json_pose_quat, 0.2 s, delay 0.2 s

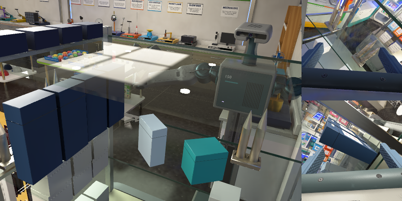R 572 -478 175, 97 -17 -17, -24 -59 -77, 110. L 503 693 274, 81 47 -36, 59 -69 42, 110. Camera 1505 61 486, -84 -38 -40, -43 90 5
{"right": {"position": [0.572, -0.478, 0.175], "rotation": [0.229, -0.659, 0.388, -0.602], "gripper": 0.110}, "left": {"position": [0.503, 0.693, 0.274], "rotation": [0.015, -0.724, -0.395, -0.565], "gripper": 0.110}}

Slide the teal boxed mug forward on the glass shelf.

{"right": {"position": [0.619, -0.382, 0.129], "rotation": [0.423, -0.593, 0.525, -0.442]}, "left": {"position": [0.504, 0.694, 0.274]}}
